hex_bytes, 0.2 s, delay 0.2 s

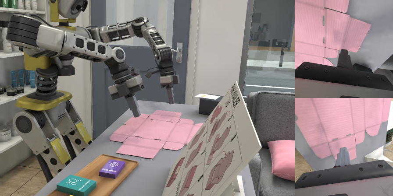R -28 295 935, 39 91 -11, 88 -40 -25, 0. L 118 320 1210, 20 98 -5, 28 -1 96, 0. Base. Camera 392, 1 25 97, 100 -3 0

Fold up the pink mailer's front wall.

71C91697B80E7F3819FFF75A80093D800800800FFF800800800
